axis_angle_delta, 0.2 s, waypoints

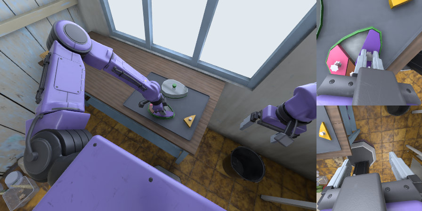R 425 -212 268, 0 0 -100, 0 -100 0, 94. L 457 181 46, 14 -28 -95, -89 -45 0, 16. Camera 112 33 707, 47 25 -85, 47 -88 0

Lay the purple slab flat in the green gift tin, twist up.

right position: 0.0 0.0 0.0
left position: -0.1 0.0 0.0; gripper: 2.8
